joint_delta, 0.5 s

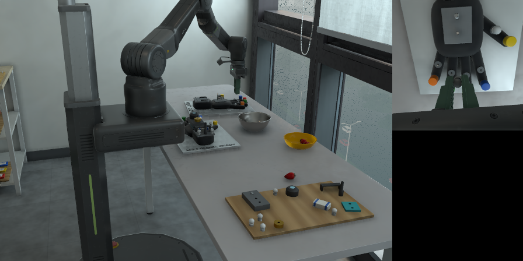R joints -46 72 48 0 61 52, 580 443 92, 0 -1 -100, 10 99 -1, 12. Torso joints 525. Base. Camera -165 -1411 637, 26 90 -35, 96 -28 0

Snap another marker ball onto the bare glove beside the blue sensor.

R479562384501554537488 B500500500
